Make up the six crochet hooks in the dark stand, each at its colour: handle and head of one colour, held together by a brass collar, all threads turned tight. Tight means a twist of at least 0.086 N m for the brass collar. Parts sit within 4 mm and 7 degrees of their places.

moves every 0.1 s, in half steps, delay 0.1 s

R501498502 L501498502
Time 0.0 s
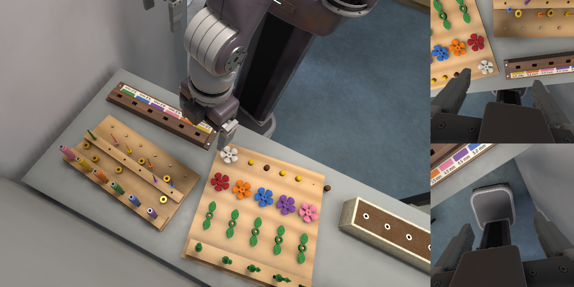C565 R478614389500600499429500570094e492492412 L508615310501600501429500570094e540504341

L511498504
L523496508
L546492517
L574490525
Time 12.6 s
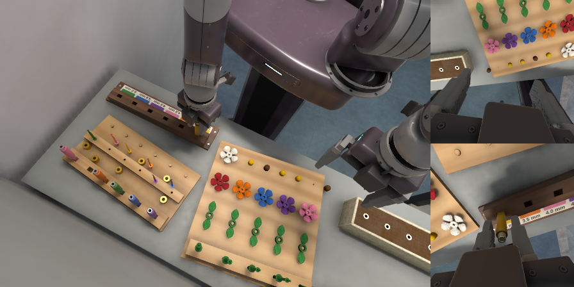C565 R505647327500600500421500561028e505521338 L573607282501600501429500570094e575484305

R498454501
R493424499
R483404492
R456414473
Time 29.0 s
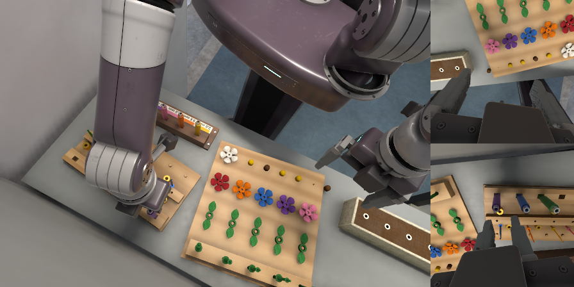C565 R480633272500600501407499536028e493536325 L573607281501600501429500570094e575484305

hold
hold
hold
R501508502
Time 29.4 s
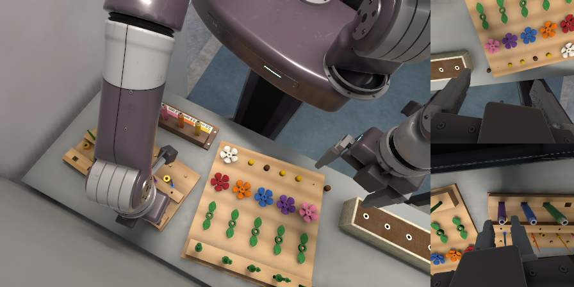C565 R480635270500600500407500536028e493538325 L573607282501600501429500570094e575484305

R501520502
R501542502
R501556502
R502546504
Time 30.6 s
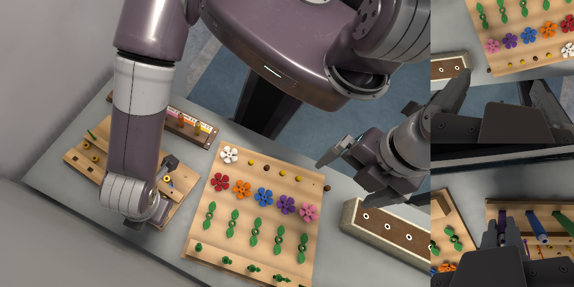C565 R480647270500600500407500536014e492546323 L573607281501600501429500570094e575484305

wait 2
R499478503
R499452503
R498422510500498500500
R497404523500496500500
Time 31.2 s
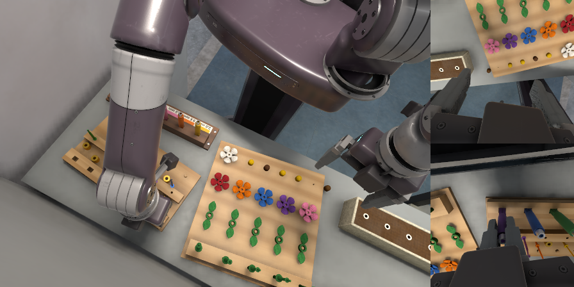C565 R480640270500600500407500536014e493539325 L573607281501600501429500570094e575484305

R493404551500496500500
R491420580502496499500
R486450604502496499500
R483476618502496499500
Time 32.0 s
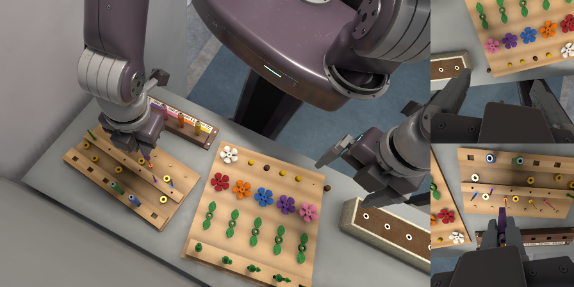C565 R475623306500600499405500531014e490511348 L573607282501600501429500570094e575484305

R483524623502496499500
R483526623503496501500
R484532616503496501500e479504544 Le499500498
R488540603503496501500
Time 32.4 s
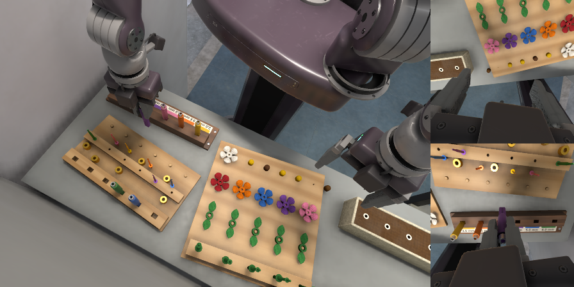C565 R471629331500600499404500528014e486509358 L573607282501600501429500570094e575484305

R492544573502494499500
R496542541
R498528516
hold
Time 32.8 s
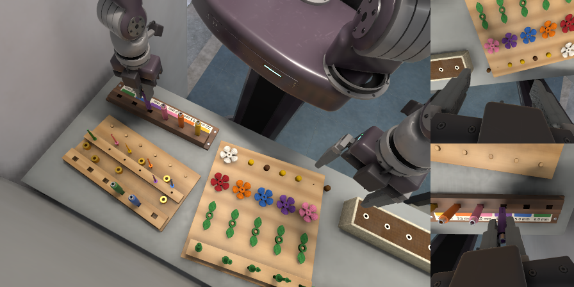C565 R469637344501600500403501525014e481514359 L573607282501600500429500570094e575484305

hold
hold
R499504503
R499512503
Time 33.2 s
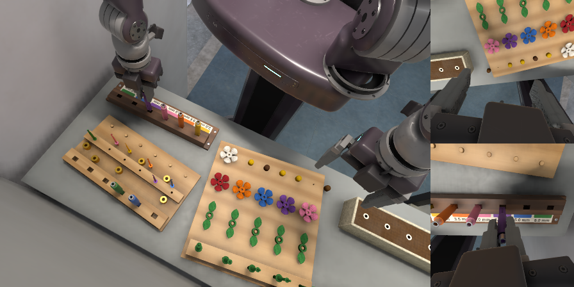C565 R469638344500600500403500525014e481514359 L573607282501600501429500570094e575484305

R499516503
R501516502
R501520502
R501526502
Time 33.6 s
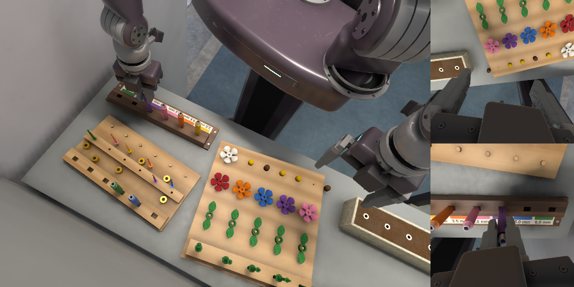C565 R469642344500600500403500525014e479518357 L573607282501600501429500570094e575484305

R501526502
R501518502
R501510502
R501506502
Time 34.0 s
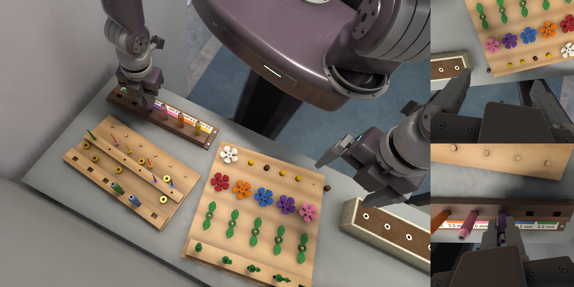C565 R469646344500600500403500525014e478521356 L573607282501600501429500570094e575484305

hold
R501500502
hold
hold
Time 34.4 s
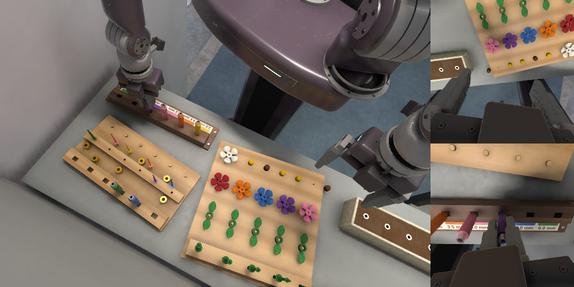C565 R469647344500600500403500525014e478522355 L573607282501600501429500570094e575484305

R501500502498500501514
hold
hold
hold
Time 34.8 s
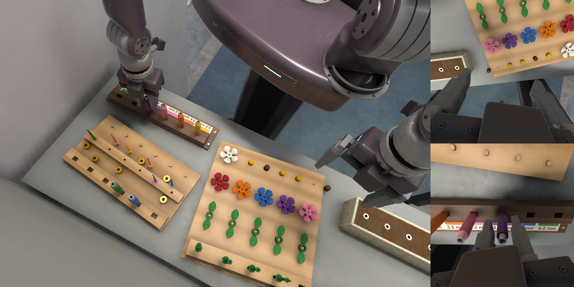C565 R469647344500600500403500525028e478522356 L573607282501600501429500570094e575484305

R500494500
R500478500
R500454500
R500424500
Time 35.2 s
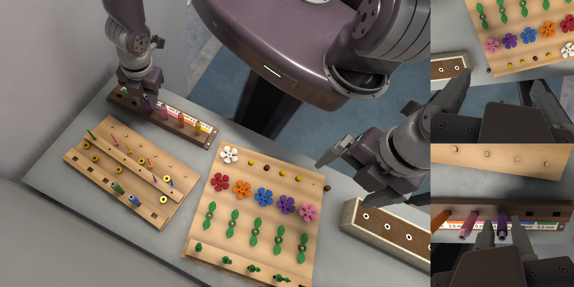C565 R469643344500600499403500525028e479518357 L573607282501600501429500570094e575484305

R500404489500502500500
R502418454502504499500
R500448413502506499500
R500482387502508499500
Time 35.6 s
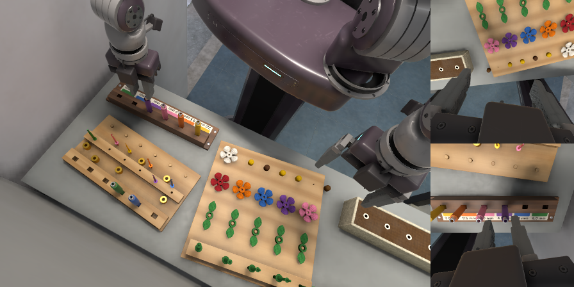C565 R469627335500600500404500528028e486507360 L573607282501600500429500570094e575484305

R499502376500508500500
R501512376500506500500
R499512376500506500500
R500512378497506499500
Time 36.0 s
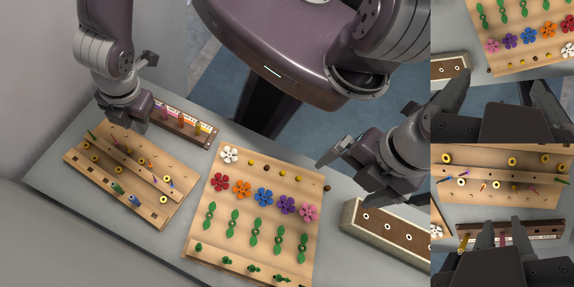C565 R469628309500600501405499532028e486515346 L573607281501600500429500570094e575484305

R502514377497506499500
R502516382498506501500
R500518389498508501500
R501524417496508502500
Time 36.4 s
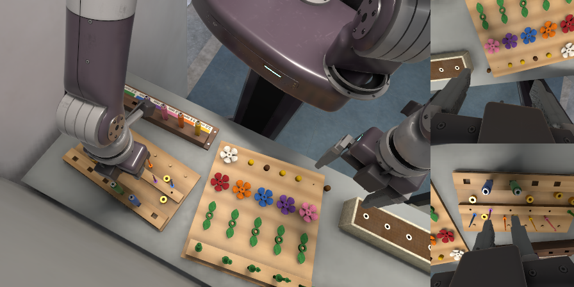C565 R469631285500600502407499537028e487528333 L573607281501600500429500570094e575484305

R502526449496506500500
R501518478
hold
hold
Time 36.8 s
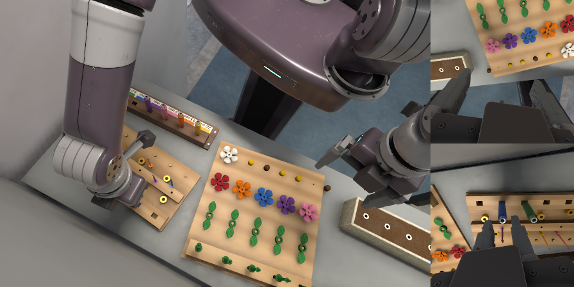C565 R469635277500600500408500539028e487535329 L573607282501600501429500570094e575484305

hold
R501508502
R499522503
R499542503
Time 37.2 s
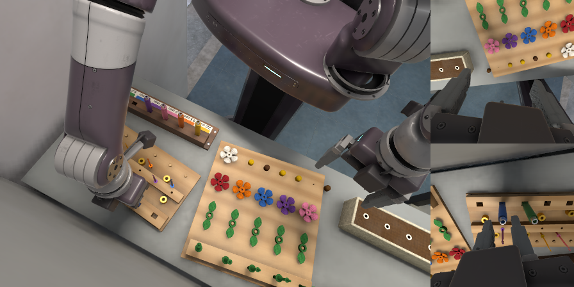C565 R470637277500600500408500539028e487536328 L573607282501600501429500570094e575484305

R498556501
R501548502
R501524502
R501506502
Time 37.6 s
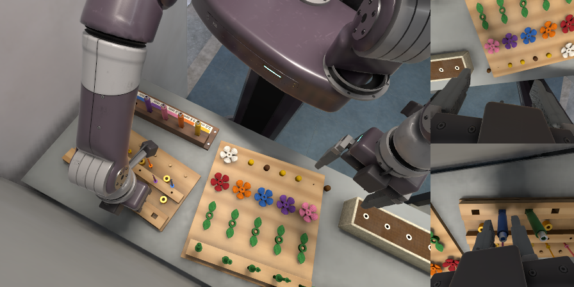C565 R469646277500600500408500539028e486543327 L573607281501600501429500570094e575484305

hold
hold
R499498503500500500472
hold
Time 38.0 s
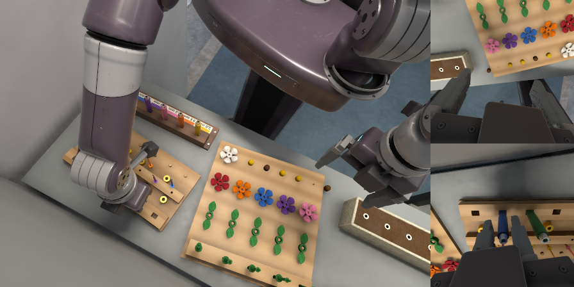C565 R469647277500600500408500539027e486543327 L573607282501600501429500570094e575484305

hold
hold
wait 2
R502474504
R501446506
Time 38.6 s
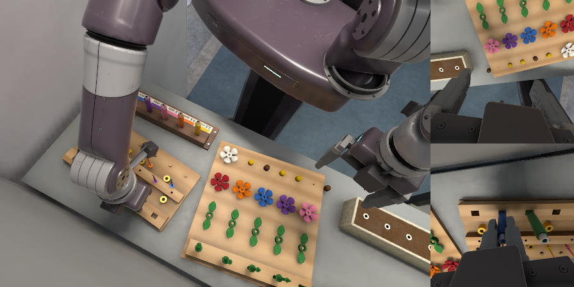C565 R469645277500600500408500539015e486542327 L573607281501600501429500570094e575484305

R497414514500498500500
R494398533
R491414569502496499500
R485444607502496499500
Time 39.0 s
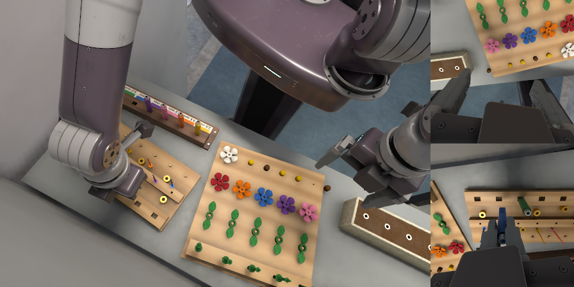C565 R468627284500600499407500538015e487525334 L573607281501600501429500570094e575484305

R481478628502496499500
R479500635502494499500
R479512635
R479514635503496501500
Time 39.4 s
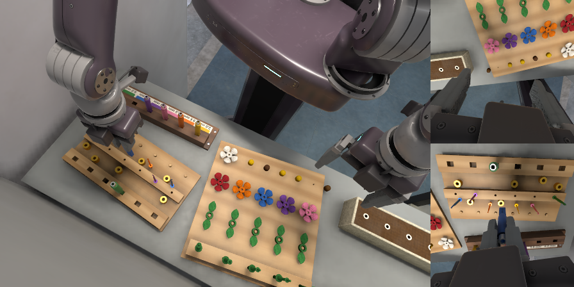C565 R464626310500600499406501534015e484514348 L573607282501600501429500570094e575484305

R479514635503494501500
R479516635502494499500
R482524630502494499500
R484532620e474508552 Le499500498
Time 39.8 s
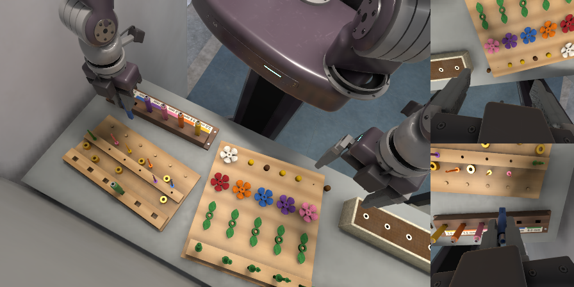C565 R459630337500600499405501531015e479510360 L573607282501600501429500570094e575484305

R489540587503496501500
R495542550503496501500
R499528522503496501500
R499510507
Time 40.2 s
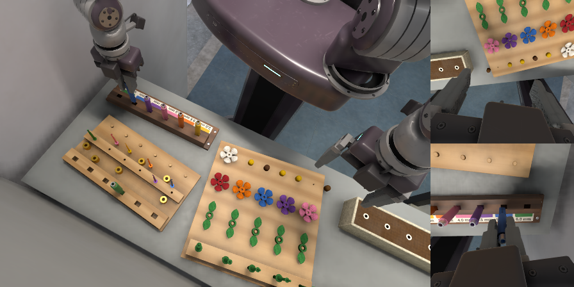C565 R458638349500600500404500528015e474514364 L573607282501600501429500570094e575484305

hold
hold
R502506504
R500514504
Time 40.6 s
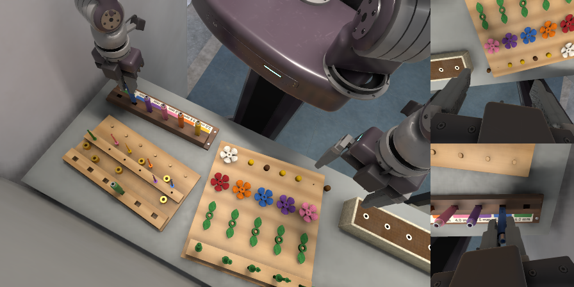C565 R458638350500600500404500528015e474515364 L573607282501600501429500570094e575484305

R499516503
R500516500
R501522502
R501526502
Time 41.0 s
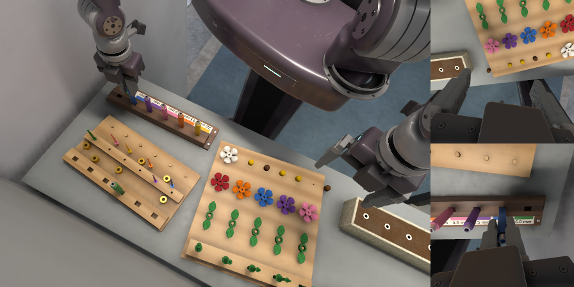C565 R458642350500600500404500528015e472519363 L573607282501600501429500570094e575484305

R501524502
R501518502
R501512502
R501506502
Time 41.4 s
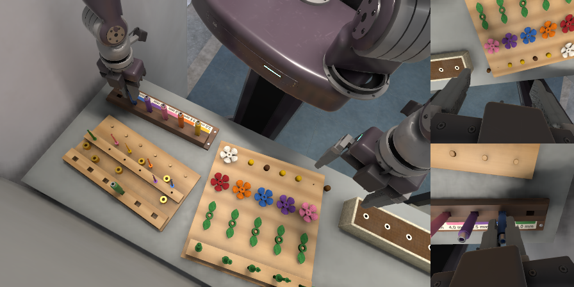C565 R458647350500600500404500528015e471522361 L573607282501600501429500570094e575484305

R501502502
hold
hold
R501500502500500500514
hold
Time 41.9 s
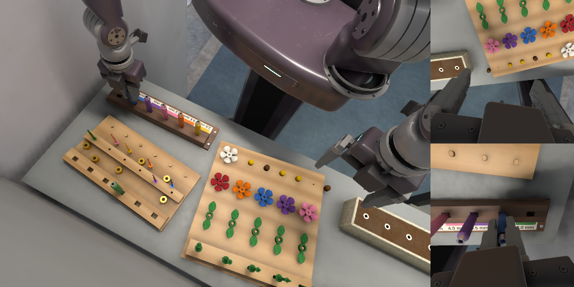C565 R458647350500600500404500528026e470523361 L573607282501600501429500570094e575484305

hold
hold
R500486500
R500466500
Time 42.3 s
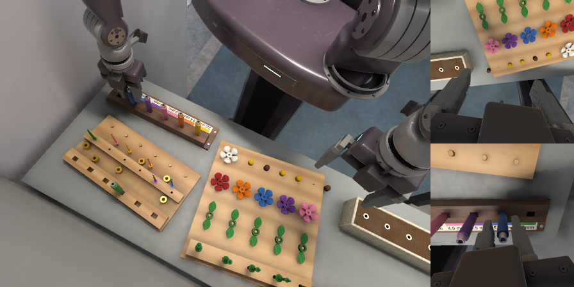C565 R457646350500600500404500528028e471522361 L573607282501600501429500570094e575484305

R501438497
R501410493500502500500
R502404469500504500500
R501420432500506500500
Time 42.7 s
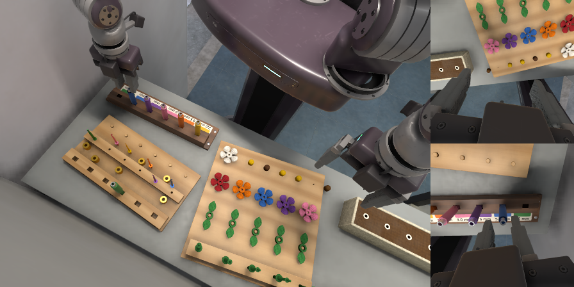C565 R458630347499600500404499529028e478509366 L573607282501600501429500570094e575484305

R501450400501506497500
R500480383501506497500
R501500376500506500500
R501510376498506501500
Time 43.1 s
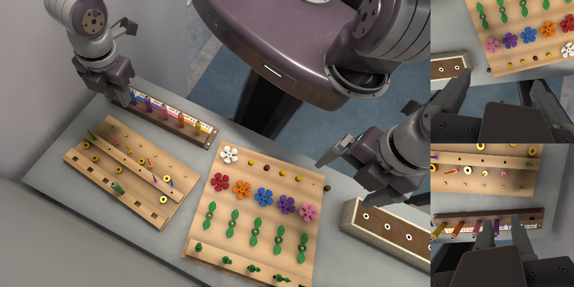C565 R458624324500600501406499534028e481510356 L573607282501600500429500570094e575484305

R501512376497506499500
R504512377497506499500
R503518379498506501500
R502526384498506501500
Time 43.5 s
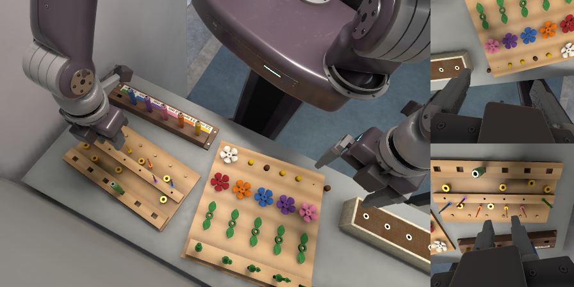C565 R458628296500600501408499538028e481521341 L573607282501600500429500570094e575484305

R502536408498506501500
R502542443497506499500
R502536475
R501518493
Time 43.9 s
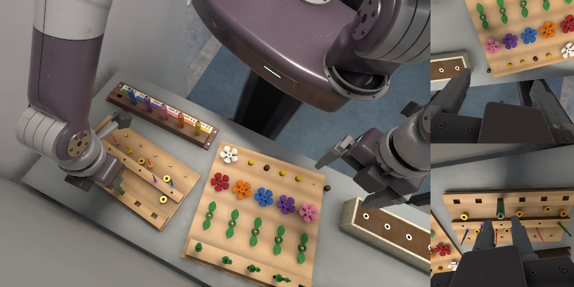C565 R458634285500600501409500541028e480533333 L573607281501600501429500570094e575484305

hold
hold
hold
R501508502
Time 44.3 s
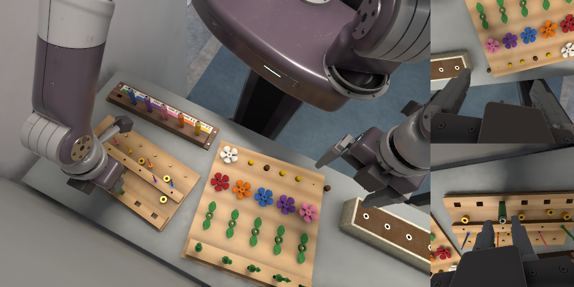C565 R458635285500600500409500541028e480533333 L573607282501600501429500570094e575484305

R499522503
R499542503
R499556503
R501546502
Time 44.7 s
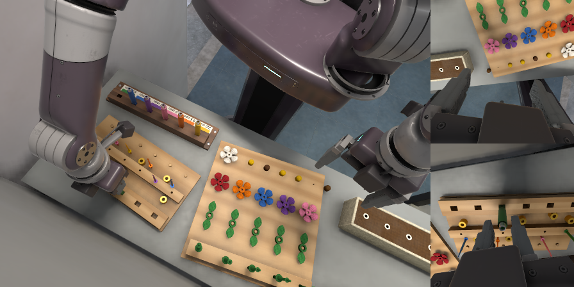C565 R458643284501600501409500541028e479539331 L573607282501600501429500570094e575484305

R501524502
hold
R501500502
hold
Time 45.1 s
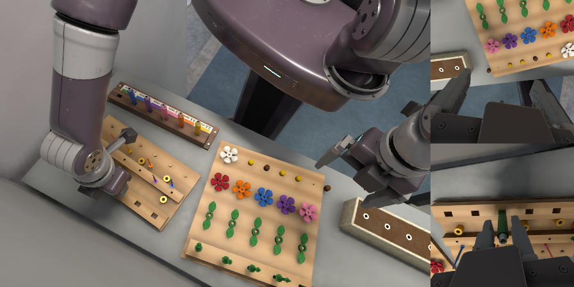C565 R458647284500600500409500541028e479542330 L573607282501600501429500570094e575484305

R499498503498500501472
R499498503
hold
hold
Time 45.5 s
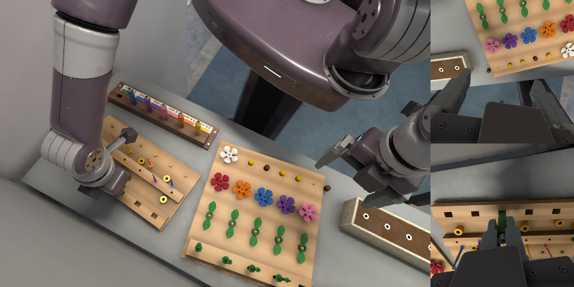C565 R458647284500600500409500541015e479542330 L573607282501600501429500570094e575484305

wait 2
R501476502
R500448504
R500414515500498500500
R496396532502496499500
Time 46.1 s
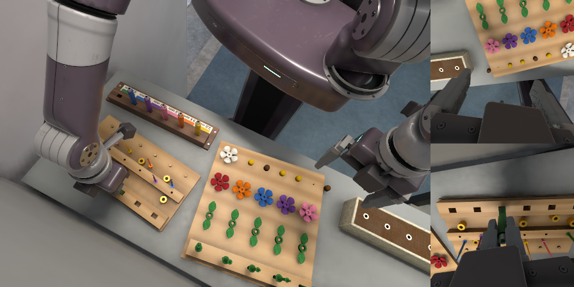C565 R458637285500600499409500541015e480534333 L573607281501600501429500570094e575484305

R489404566502496499500
R483430597502496499500
R479466620502494499500
R477496629
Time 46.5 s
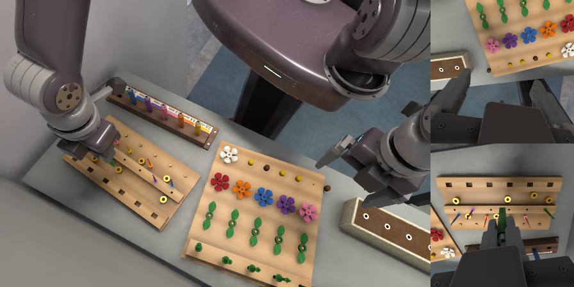C565 R455622303500600499407500537015e480516345 L573607282501600501429500570094e575484305

R478518631502496499500
R478526631502496499500
R480530631503494501500
R480532631503494501500
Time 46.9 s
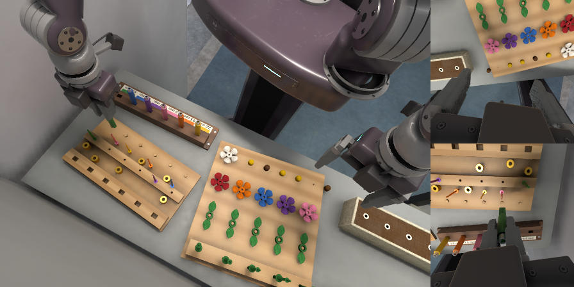C565 R450627329500600499406500534015e475512358 L573607282501600501429500570094e575484305

R481534628
R481534619500496500500
R486536589501494502500
R492536558
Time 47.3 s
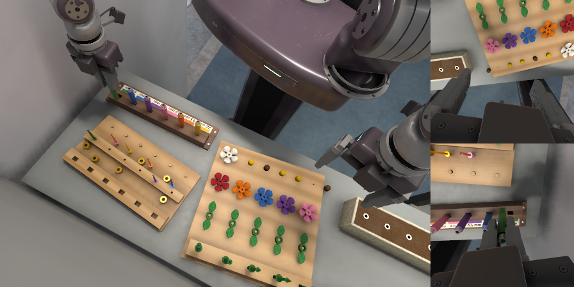C565 R446635352500600499405500531015e469514368 L573607282501600501429500570094e575484305

R497524529503498501500
hold
hold
hold
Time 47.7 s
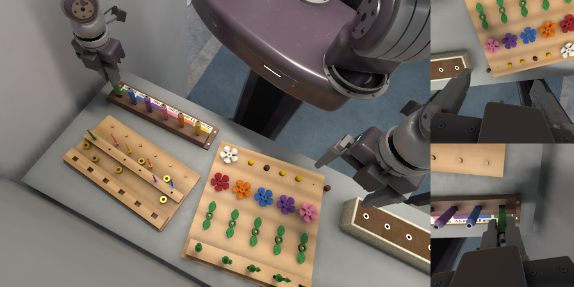C565 R446638355500600500405500530015e467516369 L573607282501600501429500570094e575484305

R501504502500498500500
R501512502
R501516502
R501516502
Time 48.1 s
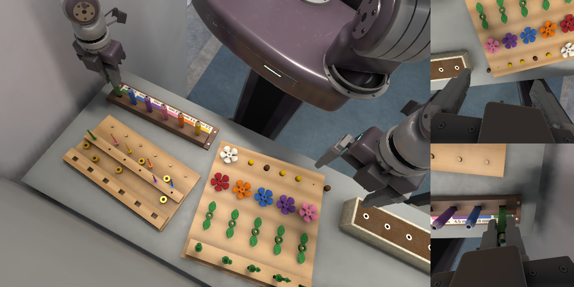C565 R446640356500600500404500529015e466518368 L573607282501600501429500570094e575484305

R501520502e497520499 Le499500498
R501526502
R501524502
R501518502
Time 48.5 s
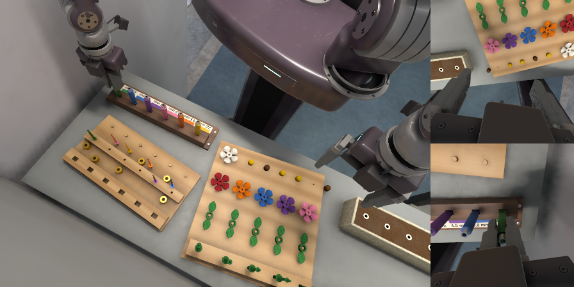C565 R446645356500600500404500529015e464522367 L573607282501600501429500570094e575484304

R501512502
R501506502
hold
R503500501
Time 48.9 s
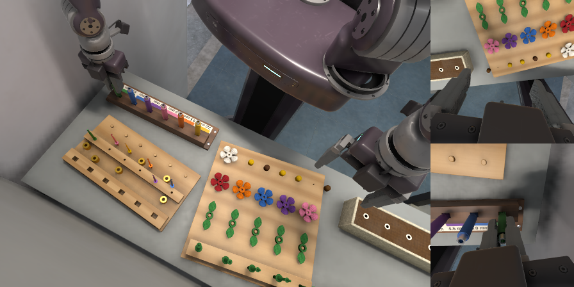C565 R446647356500600500404500529015e464524367 L573607282501600501429500570094e575484304

hold
hold
R501500502499500498516
hold
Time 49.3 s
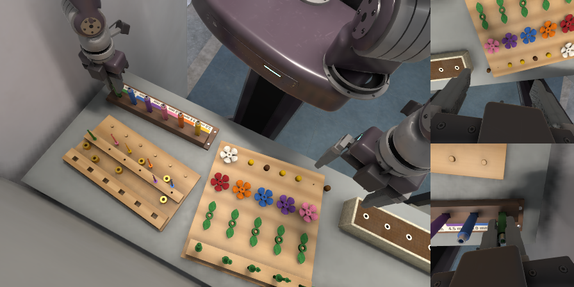C565 R446647356500600500404500529031e464524367 L573607282501600501429500570094e575484304

R500498500500500500500
hold
R503494501
R501478502
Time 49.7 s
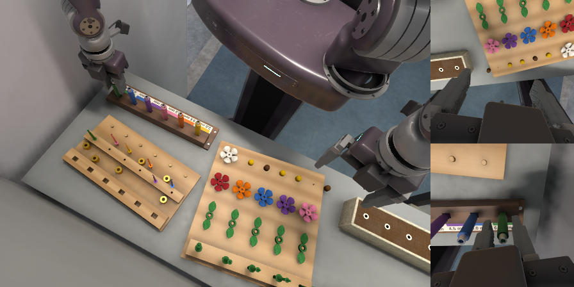C565 R446647356500600500404500529031e464523367 L573607282501600501429500570094e575484304

R500454500500502500500
R502420499500510500500
R506398493500522500500
R524404466500540500500
